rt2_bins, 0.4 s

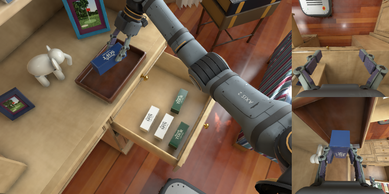R 633 -378 422, 21 57 -80, -96 29 -5, 44. L 402 337 552, 0 0 -100, 0 100 0, 106. Camera 274 -25 1029, 24 -37 -90, -85 -52 -1

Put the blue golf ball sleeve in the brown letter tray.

0 128 128 111 128 128 128 171 128 128 128 128 128 128 0
